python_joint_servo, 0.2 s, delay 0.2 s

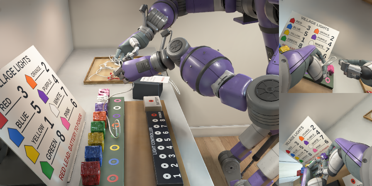R joints 109 43 -92 112 -134 40 -33, 561 24 206, 14 92 -37, 82 -32 -48, 12, tips 17 28 107, 18 66 107, 6 43 74, -10 40 66. L joints 69 43 -57 120 14 -58 119, 566 47 163, 38 -73 -58, -89 -46 0, 0, tips 17 -37 105, 19 -55 108, 6 -44 63, -10 -43 56. Torso joints 420. Base. Camera 546 892 465, -3 -92 -40, -100 4 -1
right.servo_j([1.894, 0.747, -1.603, 1.950, -2.337, 0.699, -0.583])
right.gripper.move(0.012)
right.move_thumb(0.017, 0.028, 0.107)
right.move_index(0.018, 0.066, 0.107)
right.move_middle(0.006, 0.043, 0.074)
right.move_ring(-0.010, 0.040, 0.066)
left.servo_j([1.212, 0.755, -0.988, 2.089, 0.248, -1.012, 2.075])
left.gripper.move(0.000)
left.move_thumb(0.017, -0.037, 0.105)
left.move_index(0.019, -0.055, 0.108)
left.move_middle(0.006, -0.044, 0.063)
left.move_ring(-0.010, -0.043, 0.056)
torso.move(0.420)
base.move(0.000, 0.000, 0.000)

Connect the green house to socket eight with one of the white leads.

right.servo_j([1.743, 0.671, -1.545, 1.931, -2.620, 0.743, -0.410])
right.move_index(0.017, 0.066, 0.107)
left.servo_j([1.212, 0.755, -0.988, 2.090, 0.247, -1.014, 2.075])
left.move_thumb(0.020, -0.055, 0.093)
left.move_index(0.023, -0.036, 0.094)
left.move_ring(-0.010, -0.042, 0.056)
